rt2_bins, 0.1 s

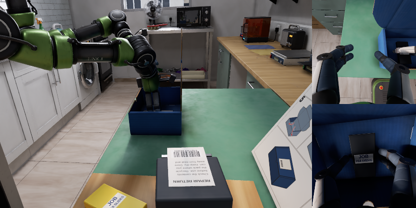R 525 182 22, 16 0 -99, 0 -100 0, 70, tips 0 -43 146, 12 42 146, -12 46 146. L 487 375 141, 67 0 -74, -6 -100 -6, 50, tips 0 34 145, 12 -33 146, -12 -33 147. Base. Camera 609 -527 351, -11 92 -38, 99 10 -5

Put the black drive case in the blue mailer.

0 128 128 131 128 128 128 108 128 126 128 128 130 129 128 129 128 128 128 128 128 128 128 154 128 128 128 128 128 128 128 128 128 128 128 128
